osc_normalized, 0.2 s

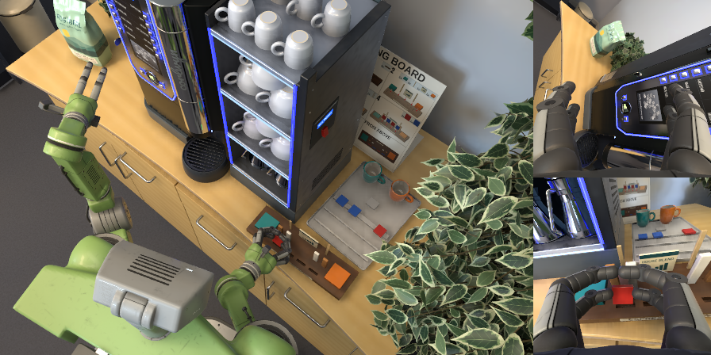R 449 -47 71, 94 -12 -33, -17 -98 -13, 0, tips 18 -11 128, 18 3 126, -18 21 131, -18 -20 131. L 443 524 440, 74 50 -44, 60 -20 78, 126, tips 18 74 147, 18 -74 147, -18 -74 147, -18 74 147. Base. Camera -19 -275 1493, 39 23 -89, 47 -88 -2

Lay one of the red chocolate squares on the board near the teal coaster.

[-0.003, -0.003, -0.024, 0.005, 0.012, 0.008, 1.00, 0.000, -0.009, 0.000, 0.000, 0.008, -0.003, 0.000, 0.016, 0.009, 0.000, -0.009, 0.006, 0.000, 0.000, 0.000, 0.000, 0.000, 0.000, -1.00, 0.000, 0.000, 0.000, 0.000, 0.000, 0.000, 0.000, 0.000, 0.000, 0.000, 0.000, 0.000, 0.000, 0.000, 0.000]
